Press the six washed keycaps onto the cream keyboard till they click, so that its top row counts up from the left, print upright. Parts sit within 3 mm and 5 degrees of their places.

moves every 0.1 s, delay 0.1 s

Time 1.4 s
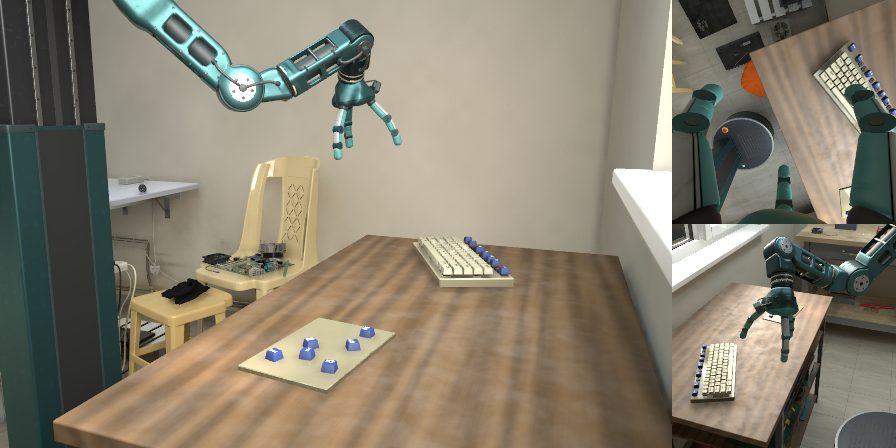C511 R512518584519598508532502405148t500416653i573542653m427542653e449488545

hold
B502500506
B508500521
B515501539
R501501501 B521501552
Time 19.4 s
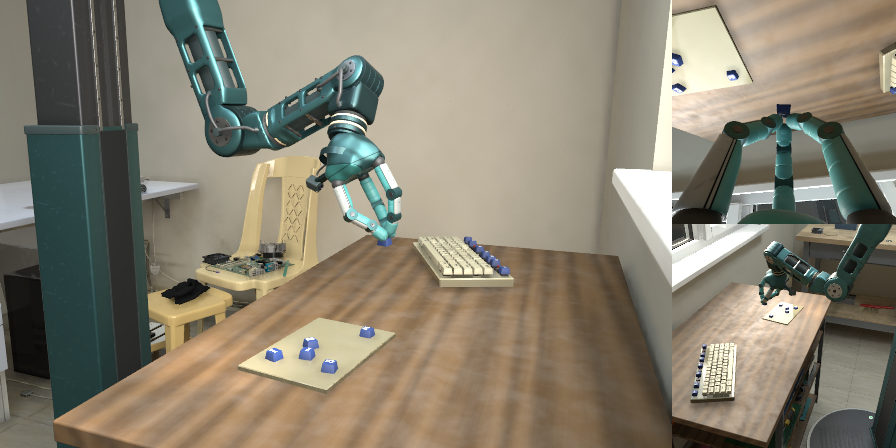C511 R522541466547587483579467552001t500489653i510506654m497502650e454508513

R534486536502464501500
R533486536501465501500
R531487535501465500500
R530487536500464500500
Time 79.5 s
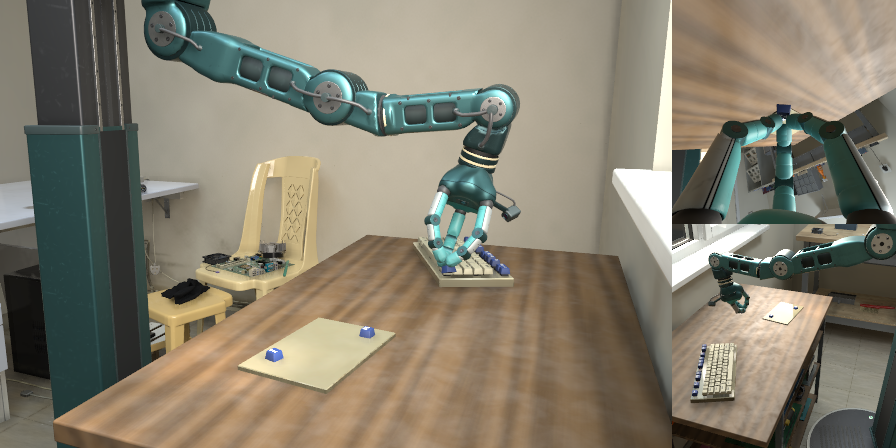C511 R544554465470582451504449414002t500489653i510506653m496502650e501494502

R533501539500463501500t500510495i488493493
R533500541500463501500
R531500543500464502500
R529500544500464502500
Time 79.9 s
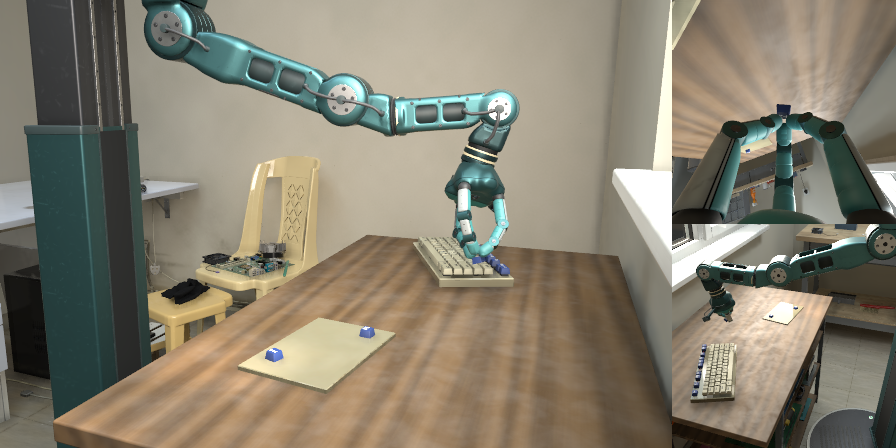C511 R559554481499581442549450429001t500488653i510506653m497502650e504494516

R527499546500463503500
R525499548499463504500
R522498549499463504500
R518498549499464505500
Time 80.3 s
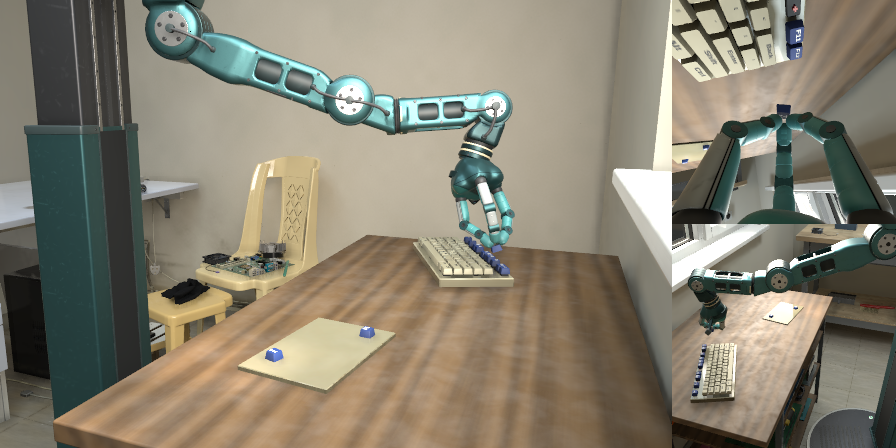C511 R571554502526581448581453466001t500488653i510506653m497502650e505495528

R514497550499464507500
R512496551499464507500
R508497551499464508500
R504497550498464509500
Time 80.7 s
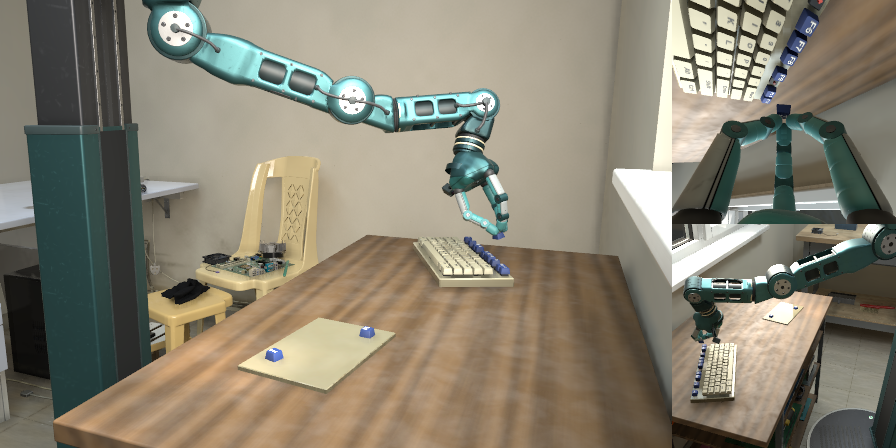C511 R577553524542584465591461515001t500488653i510506653m497502650e504494540

R501496548498464509500
R498496547498464509500
R495497545497465509500
R494499541497467507500
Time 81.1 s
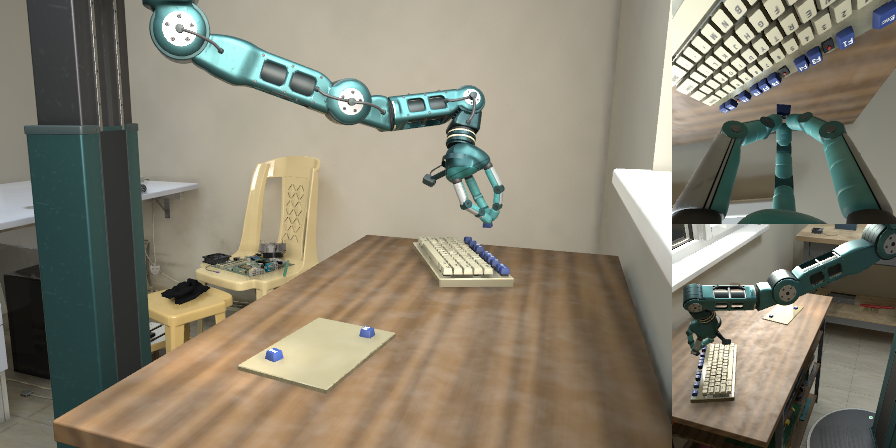C511 R577551545543589486575474561001t500488653i510506653m497502650e501495549

R496502534497471504500
R499504525498476500500
R501505515498484497500
R501505508499492496500
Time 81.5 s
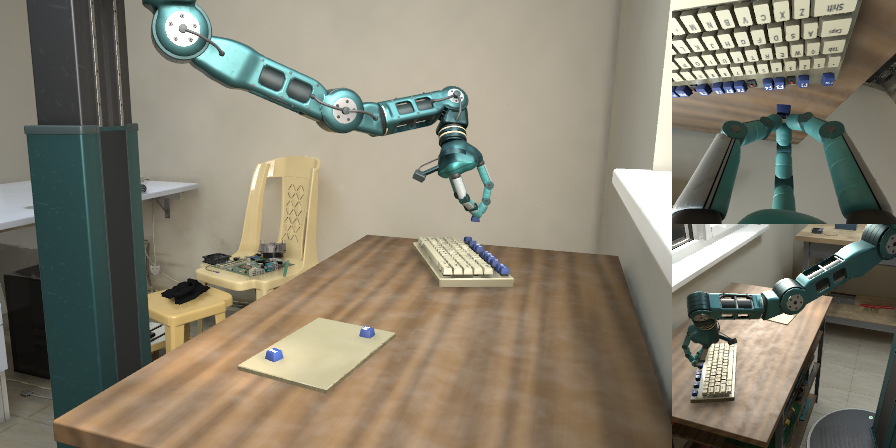C511 R576552559542591499546480587001t500488653i510506653m497502650e497502553

R501503503500497497500
hold
hold
hold
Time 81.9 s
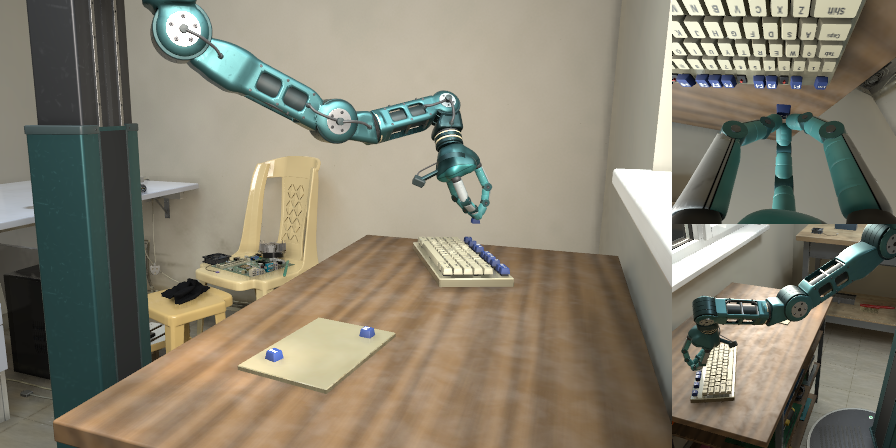C511 R576553560545589500541479589001t500488653i510506653m497502650e496504554

R500503500
R500509500e500509500
R500517500e500519500
R500521500e500524500
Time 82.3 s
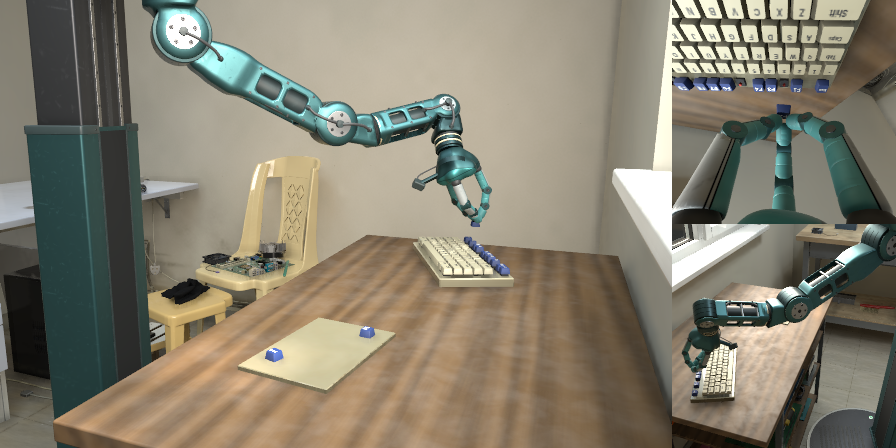C511 R576557560545589500541479589001t500488653i510506653m497502650e496508553

R501519500e500521500
R500513500e500514500
hold
R500501500
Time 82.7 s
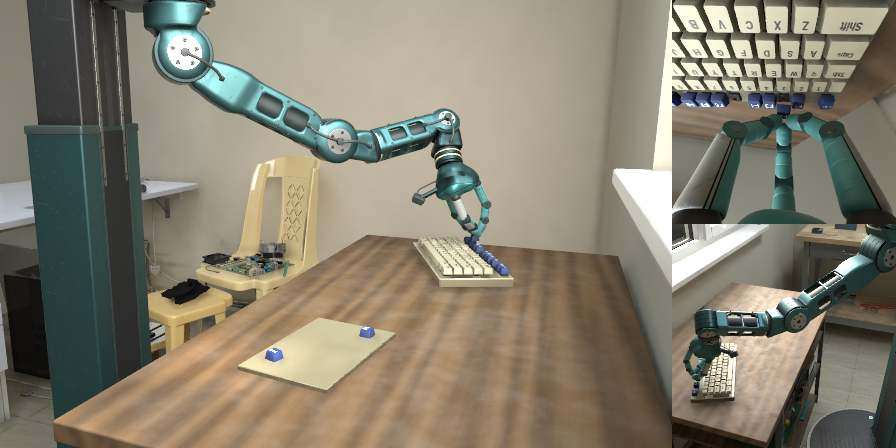C511 R576563560545589500541479589001t500488653i510506653m497502650e496515554

hold
hold
hold
hold
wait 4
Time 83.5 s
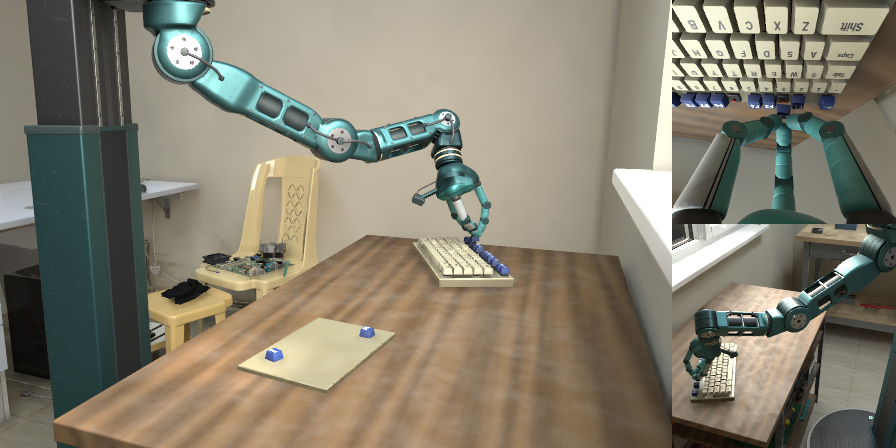C511 R577563560545589500541479589001t500488653i510506653m497502650e496514554

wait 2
R500501501498498500500t500508496i491495495m504498497
R500503501496496500500t500507497i492496496m502499499
R500505501496497500500t500506497i494496496m501499499
R500507501497498500500t500505498i495497497m501500500
R500505500
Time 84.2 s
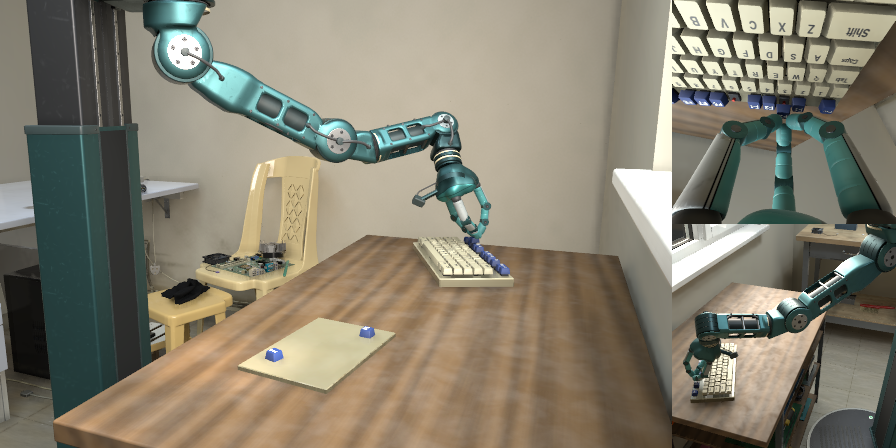C511 R576565561545589498537483591002t500488653i510506653m497502650e495514555

R500503500t500504498i496497498m500500499
R500502499m500500499
R500502500i496498498m499500500
Rt500502499i498499499m498501501
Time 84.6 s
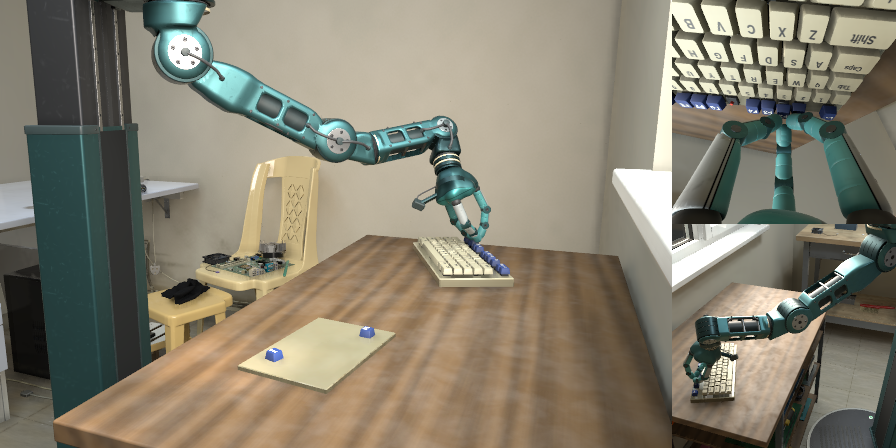C511 R577566561545589498537484592003t500489653i511506653m495503650e495514555

Rt500498499i501500499m494503501
Rt500496500i503502500m492505502
Rt500496500
hold
